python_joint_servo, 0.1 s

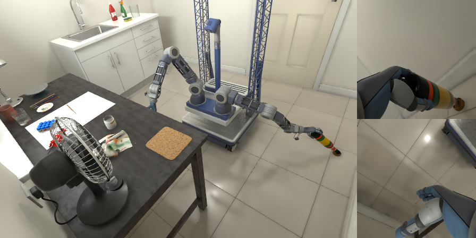R joints 67 25 61 119 143 -20 33, 698 -260 533, 91 -14 -38, -34 24 -91, 81, tips 13 -10 103, 18 89 104, 3 89 105, -11 89 102. L joints 95 98 -36 62 20 -56 28, -94 819 196, -30 69 -66, 26 -61 -75, 56, tips 13 -6 105, 17 -74 106, 3 -75 105, -11 -72 102. Torso joints 18. Camera 1367 811 1457, -53 -56 -64, -64 76 -14
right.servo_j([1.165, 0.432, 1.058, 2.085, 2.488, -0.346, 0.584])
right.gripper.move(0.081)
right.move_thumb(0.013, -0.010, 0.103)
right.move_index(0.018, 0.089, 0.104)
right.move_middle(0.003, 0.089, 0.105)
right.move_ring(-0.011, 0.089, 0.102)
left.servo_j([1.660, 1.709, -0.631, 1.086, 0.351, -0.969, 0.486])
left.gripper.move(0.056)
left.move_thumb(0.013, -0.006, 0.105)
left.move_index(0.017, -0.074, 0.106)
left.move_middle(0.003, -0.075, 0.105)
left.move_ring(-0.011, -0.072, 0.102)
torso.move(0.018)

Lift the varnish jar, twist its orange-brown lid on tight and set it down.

right.move_thumb(0.013, -0.009, 0.103)
left.servo_j([1.595, 1.656, -0.640, 1.286, 0.326, -1.065, 0.552])
left.gripper.move(0.041)
left.move_thumb(0.014, -0.048, 0.094)
left.move_index(0.017, -0.053, 0.105)
left.move_middle(0.004, -0.057, 0.102)
left.move_ring(-0.010, -0.069, 0.102)
